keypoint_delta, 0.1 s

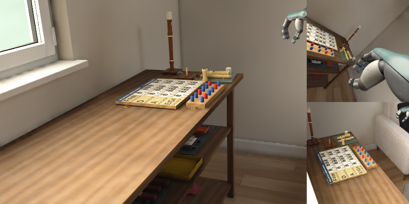R 534 271 1550, -15 96 26, -40 -30 87, 26, tips 15 26 124, 24 66 125, 6 67 125. Base. Camera 1318, -2 31 95, 100 7 0

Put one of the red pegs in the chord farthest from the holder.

R499501501499498504503501496t500500501i500502501m500501501 B519500508
